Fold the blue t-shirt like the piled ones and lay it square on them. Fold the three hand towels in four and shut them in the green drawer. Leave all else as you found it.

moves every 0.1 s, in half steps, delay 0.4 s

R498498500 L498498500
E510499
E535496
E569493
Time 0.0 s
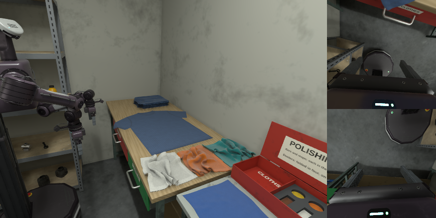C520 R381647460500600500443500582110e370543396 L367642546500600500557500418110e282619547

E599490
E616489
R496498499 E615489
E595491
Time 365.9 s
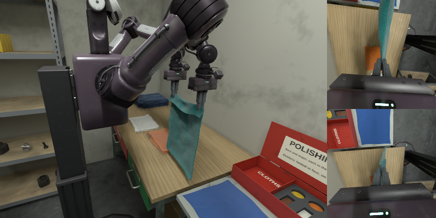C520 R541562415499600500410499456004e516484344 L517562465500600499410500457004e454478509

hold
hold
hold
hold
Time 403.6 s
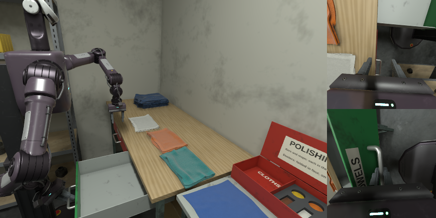C520 R392685408561574528433567468012e398592356 L426625513499600500409499459056e385520561

hold
hold
hold
R482502496498500504518e484492488
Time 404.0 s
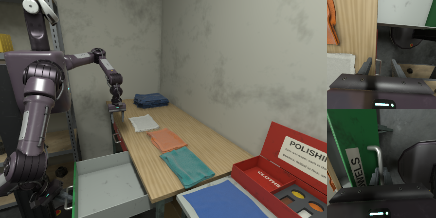C520 R389685407561574528433567469012e395592356 L426625513499600500409499459056e385520561

R484502497e483490485
Re491494491
hold
hold
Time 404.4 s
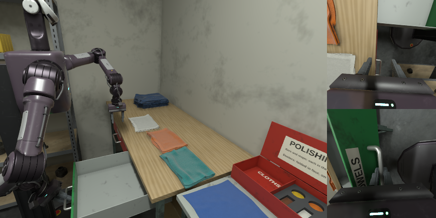C520 R389685407561574528433567468012e395592355 L426625513499600500409499459056e385520561

R497500501500500500500
hold
hold
hold
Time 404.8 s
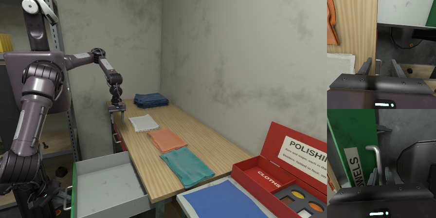C520 R387685407560575527432566468027e392591353 L426625513499600500409499459056e385520561

hold
hold
hold
R498500499
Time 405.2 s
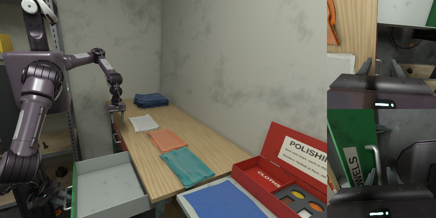C520 R387686407560575527432566468030e392591353 L426625513499600500409499459056e385520561

hold
R500500500
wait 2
R498500499
hold
R496500498
R494498499e492494494
R490494497e487492489
R487492494e487490489
R486488493499500502500e490490489
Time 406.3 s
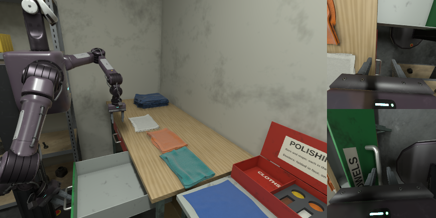C520 R387686407560575527432566468030e392591353 L426625513499600500409499459056e385520561

R486484493e491488487
R484480492e491486487
R484476492502502501500e489484486
R487472494e489482481
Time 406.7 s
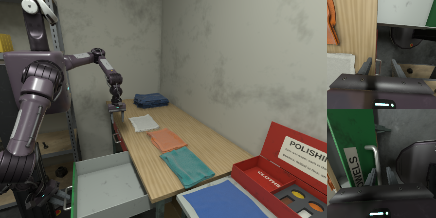C520 R385685406560576527432565468030e390589352 L426625513499600500409499459056e385520561

R492470494500500500500e488478479
R494464495e490472475
R497458492502500501503e493468472
R501452489e495460469
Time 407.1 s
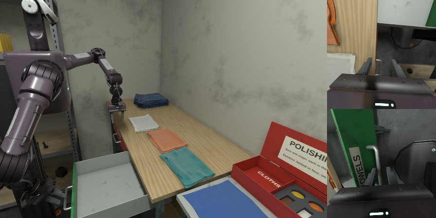C520 R382680404559576527431565468030e388586349 L426625513499600500409499459056e385520561

R504446487e497452465
R506446483e500452467
R509452482503500499500e506454470
R515466483502500501500e509460476
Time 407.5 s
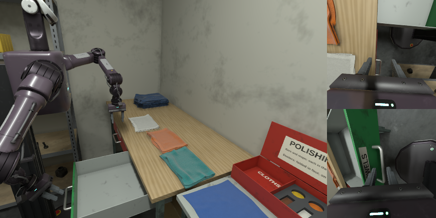C520 R381673403558577527430564469030e386580343 L426625513499600500409499459056e385520561

R525478485500500500505e517464479
R541484489500500500500e530470483
R557488492499500502503
R571490496
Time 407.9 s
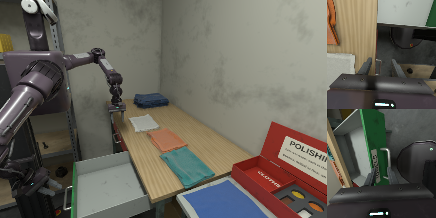C520 R383661399558577528430564469033e386570336 L426625513499600500409499459056e385520561

R580490501499500502503
R581492503499500502500
R580490505499500502500
R575490505498500504500
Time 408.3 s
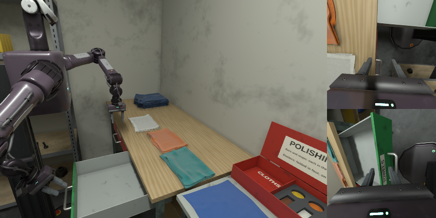C520 R392658397557578528429563469041e392563333 L426625513499600501409499459056e385520561

R572490508497500507505
R574488511497500507500
R576490512497500507500
R575490514496500509500
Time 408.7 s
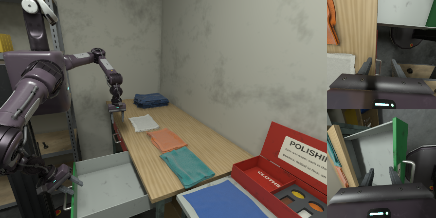C520 R410656397555579527428562468044e405557331 L426625512499600501409499459056e385520561

R574488516496500509505
R572486521496500509500
R567486526496500509500
R559486530497502512500
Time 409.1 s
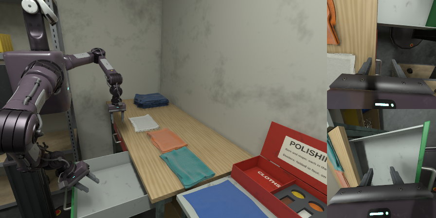C520 R427654400551582525425557467049e417547332 L426625512499600501409499459056e385520561

R551486533498506513503
R545484535498510514500
R542482538498514519500
R538478541498516519500
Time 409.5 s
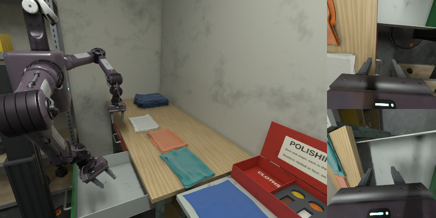C520 R444651404545586522421551465054e425537334 L426625512499600501409499459056e385520561

R533478542498516519503
R528478543498516519500
R524478543496514518500
R516478541497512516500
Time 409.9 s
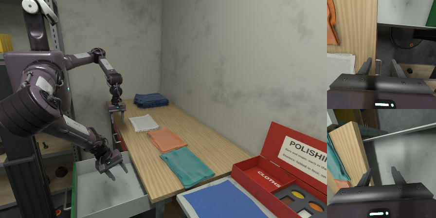C520 R455648413537591518414541471057e426539335 L426625512499600501409499459056e385520561

R511482537498510513500
R505488527497508510500
R501492516e524522534
R497494507e515506519
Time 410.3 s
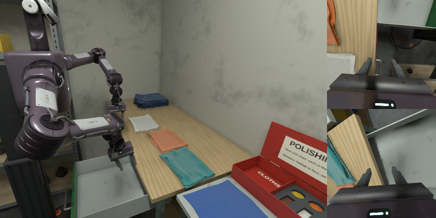C520 R462643422527595513406529481060e428558341 L426625512499600501409499459056e385520561

Re505500507
R496500500500500500500
R498500499
hold
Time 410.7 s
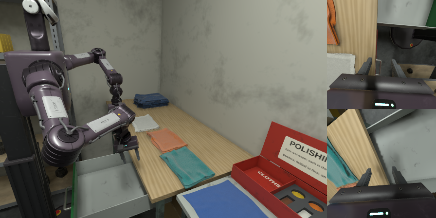C520 R465640429520597511403522486060e433568350 L426625513499600501409499459056e385520561

Re514486502
Re526466501
Re527460500
Re523466502
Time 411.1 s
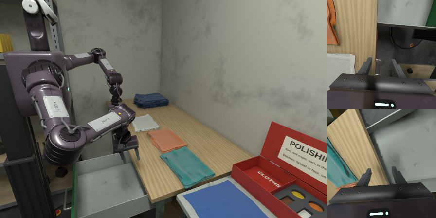C520 R464640429520597510403522486060e433568350 L426625512499600501409499459056e385520561

Re521470503
Re520470505
Re521468508
Re519472507
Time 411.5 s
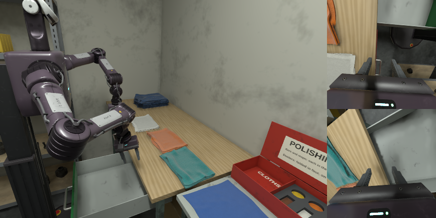C520 R465640429521597510403522486060e437562349 L426625513499600501409499459056e385520561

Re518474509
Re517474510
Re515476510
Re515476510
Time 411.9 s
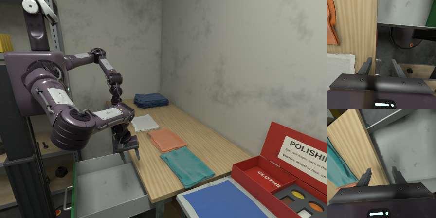C520 R465640429520597510403522486060e441555350 L426625513499600501409499459056e385520561

Re515476510
Re516474512
Re518472513
Re517472515
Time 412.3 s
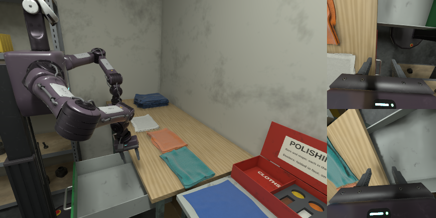C520 R465640429521597510403522486060e444549351 L426625513499600501409499459056e385520561

Re515474514
Re515472519
Re517468519
Re516468521
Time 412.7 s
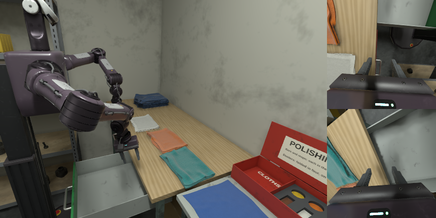C520 R465640429521597510403522486060e448543353 L426625513499600501409499459056e385520561

Re518466522
hold
hold
hold
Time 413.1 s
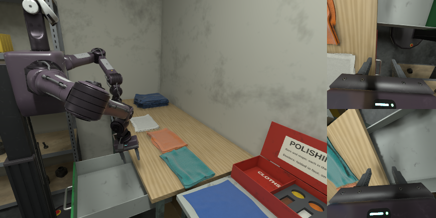C520 R465640429520597510403522486060e451536356 L426625513499600501409499459056e385520561

hold
B501502500
B505509498
B510519496
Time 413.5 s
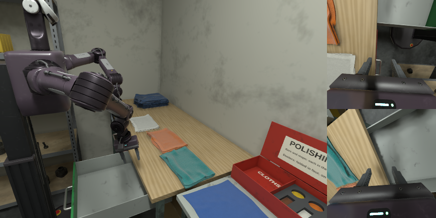C520 R465640429520597510403522486060e452532358 L426625513499600501409499459056e385520561

B515529495
B520538494
B524546492
B528551491
B530554490
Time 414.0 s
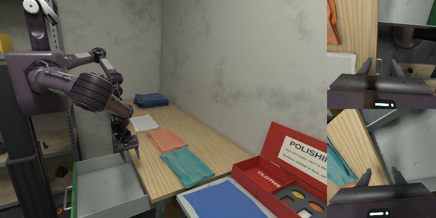C520 R465640431520597511403522487060e452532362 L427625515499600501408500460056e386520566

B530556489
B530557489
B530556490
B529553491
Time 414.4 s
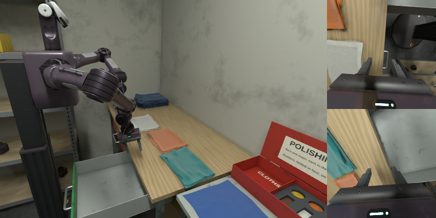C520 R465640452521597510403522489060e451532382 L429625537499600500408499462056e389520587

B526549491
B522542492
B518534494
B514525495
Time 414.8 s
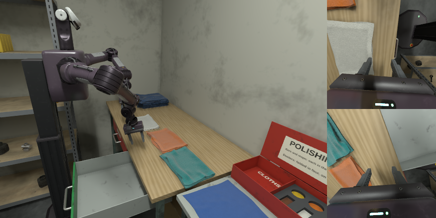C520 R466640476521597509403522492060e450532406 L433625562499600501406499465056e395520613

B509516497
hold
hold
hold
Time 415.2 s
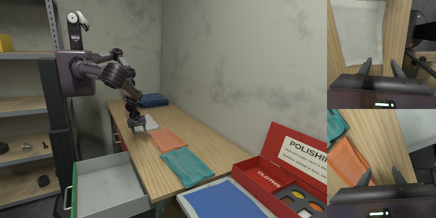C520 R468640496521597508403522494060e450532425 L436626583499600500406499467056e399520634

hold
hold
hold
hold
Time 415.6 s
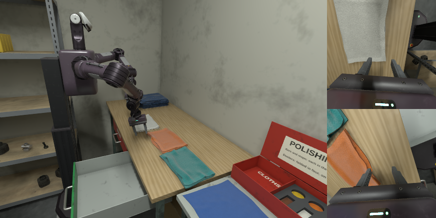C520 R468640499521597508403522495060e450532429 L437625586499600500405499467056e401520638

hold
hold
R497496503 L501498503
R496494509499502502500e507508509 L506500507500502500500
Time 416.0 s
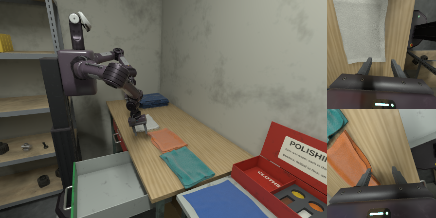C520 R468640499521597508403522495060e450532429 L437625586499600501405499468056e401520638

R496490518e513504516 L513502511500506500500
R494488521499502504500 L520502514500508500500
R491486529498504506500 L528502517500510500500
R491484535498506506503 L533502519500512500503
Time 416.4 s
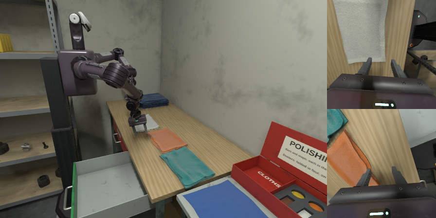C520 R468640499521597508403522495060e450532430 L438625586499600501405499468056e401520638

R490480539498506506500 L537504522499514497500
R489480541497506507500 L538504523499516497504
R488480543496506509500 L541504522500516500500
R488482544497506507500 L542504520500516500500
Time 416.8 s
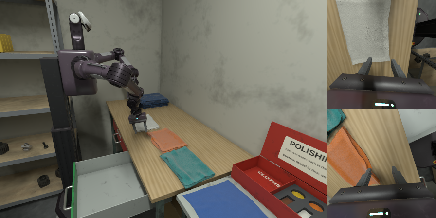C520 R467638504518598507402519497060e453532434 L442626589499600501404499473056e402520637

R488484544499506508500 L539504517501516498500
R486486544498504510500e523494553 L535504515501516498500
R485488541497506507500e520492555 L532504512500516500500
R485490541497506507500 L531504509498516499504e516498480
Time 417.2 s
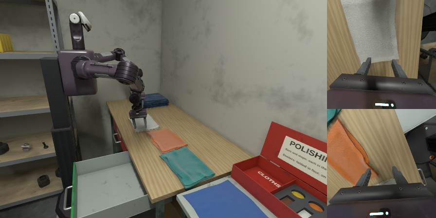C520 R465634513513599504401513501063e459531444 L452627594499600500401499484060e403520636

R485492541497506507500 L527504508499518497500
R485494541499506508500 L523502507501518498500
R483498539500510506500 L519506501500518500500
R483498539499516504500 L516506497500520500500
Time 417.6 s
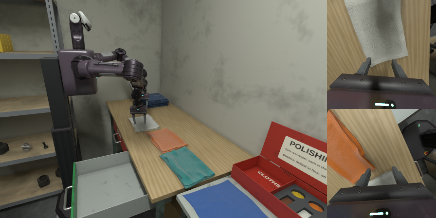C520 R462631522507600502400507505063e464529455 L460628597499600501400499497060e407521632

R481500540499522502500 L515506495501524498500e515514484
R480502542500524500500 L515506493501524498500e514520486
R480504542500526500500 L515506493500526500500e515518484
R480506542500526500500 L516504491500526500500
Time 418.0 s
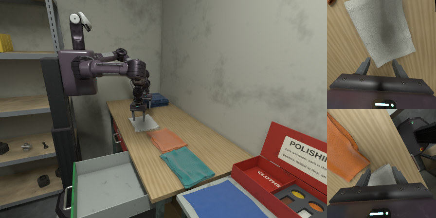C520 R459630531501600501401501511063e466530464 L466630598500600500401500510064e410520629

R481506540500526500500 L517504489500524500500
R479506539500526500500 L518506487500524500500
R479508539500524500500 L516506487500526500500
R481508538501524498500 L514506486501526498500
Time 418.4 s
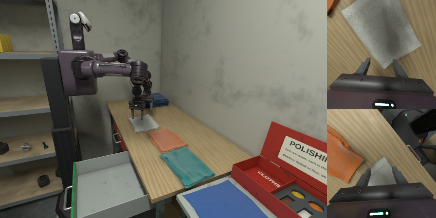C520 R455631540500600500404500529063e467532474 L470631597500600500404500529064e412523626

R483508534501526498500e497512535 L513506488501526498500e513520483
R484508532502526501500e495510537 L511508487500526500500
R486510531502524501500 L511508487500524500500
R487510529500524500500 L509508488500524500500
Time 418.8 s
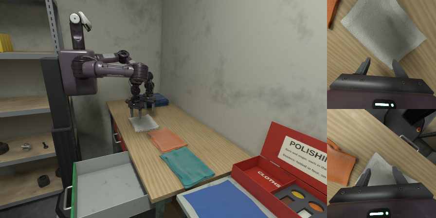C520 R451632549500600499412500547063e467536483 L474633595500600500412500547064e415524621

R490510526500524500500 L506508489500524500500
R493510525500522500500 L504508489500522500500e509518488
R494510521500520500500 L502508490500520500500e507522494
R494510521501518498500 L502510490500518500500e509516488
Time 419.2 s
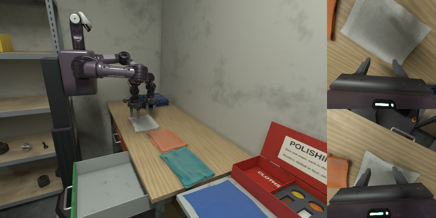C520 R448635557500600500422500563063e466539491 L477635592500600500422500563064e418526618

R494510521501518498500 L502512490500518500500
R497512520500518500500 L500512489501518498500
R498512516500516500500 L498512489501516498500
R500512517502516501500 L498512489500516500500
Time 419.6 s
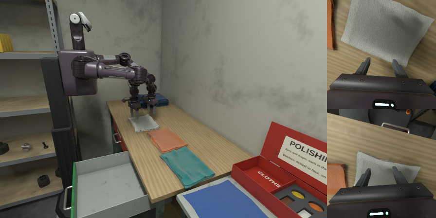C520 R447637563500600499436500577063e464543498 L479637590500600500436500576064e419529615

R499512515502514501500 L497512490500516500500e504518489
R500512511500514500500 L495510492500514500500e503524497
R501508509501512498500 L494508493500510500500e504516495
R502506507501510498500 L496506494500508500500
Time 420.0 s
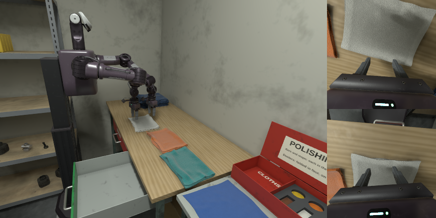C520 R446640567500600499445501584063e463545501 L479640588500600500445500583064e420530613

R499504502500506500500 L496504494500506500500
R500502500500504500500 L497502497500504500500e500512496
L496500499e501512498
R498500499
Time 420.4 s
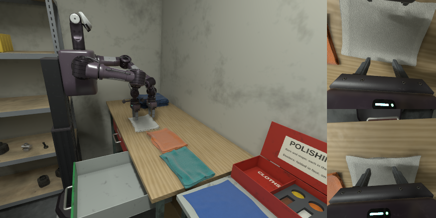C520 R447643570500600500454500589063e462547503 L479643586500600500454500589064e420533612

hold
hold
hold
hold
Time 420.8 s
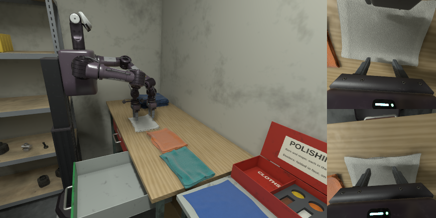C520 R447643570500600500457500590063e461548504 L479644586500600500457500590064e420534612

hold
R499496497 L499498497
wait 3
R498504499 L496502499
R498508499 L496506499
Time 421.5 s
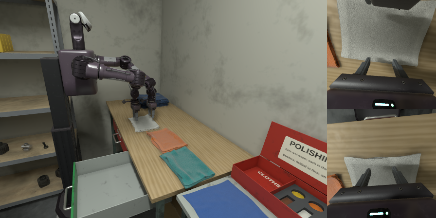C520 R447643570500600500457500590063e461548504 L479643586500600500457500590064e420534612

R498514499 L496512499500502500500
R498516499500498500500 L496516500e502522494
R497518501 L496518500e499530497
R497520501 L497518501e500526494
R497520501 L496518500e501522492
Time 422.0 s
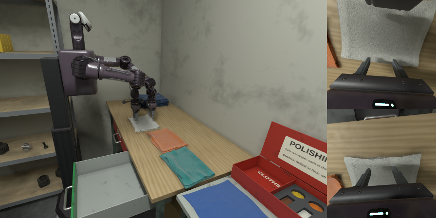C520 R447644570500600500457500590063e461548504 L479644585500600500457500590064e421535612

R500518500 L496518499501502498500
R500518500 L496518499
R498518499 L496516500
R498514499 L496514499e501522492
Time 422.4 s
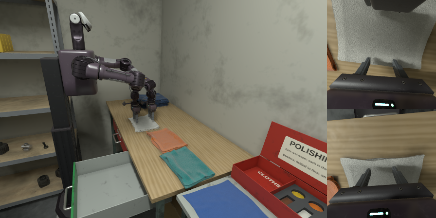C520 R447649571500600500457500590063e460550505 L478648586500600500458500591064e420539612

R498510499500498500500 L498510499e498524495
hold
hold
hold
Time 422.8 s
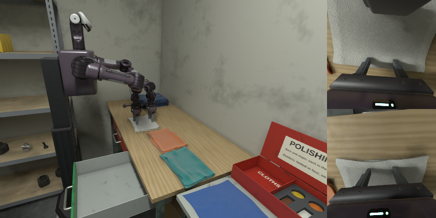C520 R447653571500600500457500590063e459553506 L478653586500600500459500591064e420542611

hold
R498502499 L496502499
L496504499
R498502499 L498504499
R498502499 L498504499
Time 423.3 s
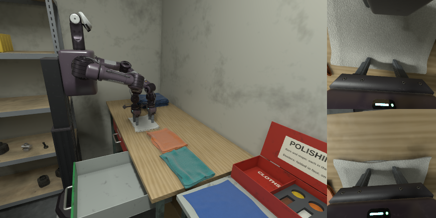C520 R447654571500600500456500590063e459553506 L478654586500600500458500591064e420545612

R496504499
R498504499 L498502499
R498504499 L498504499
hold
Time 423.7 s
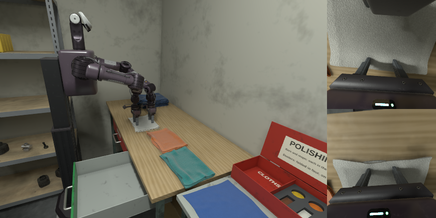C520 R447655571500600500456500590063e459554506 L478655586500600500458500591064e420545611

R498504499 L496504499
R498506499
hold
L498506499
